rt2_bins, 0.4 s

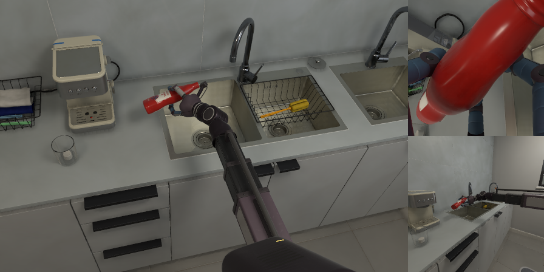R 886 119 148, 85 39 -34, -22 -32 -92, 49, tips 0 -43 146, 24 14 145, -22 13 145. Camera -133 321 1140, 62 -20 -76, -25 -97 5

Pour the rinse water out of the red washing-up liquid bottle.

0 135 133 130 194 160 107 194 128 128 128 128 128 128 128 128 128
